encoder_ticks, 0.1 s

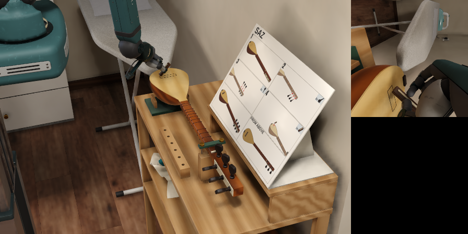R joints -49 82 89 -46 -61, 474 444 942, 72 2 -70, -6 100 -4, 2, tips 18 34 107, 19 56 108, 6 44 63. Torso joints 950. Base. Camera 166 -1076 1770, 18 81 -56, 97 -24 -3
1490,2980,3063,1527,1350,2,18,34,107,19,56,108,6,44,63,950,0,0,2048

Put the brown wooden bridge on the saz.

1490,2997,3045,1528,1350,0,18,38,104,20,51,105,6,44,63,950,0,0,2048
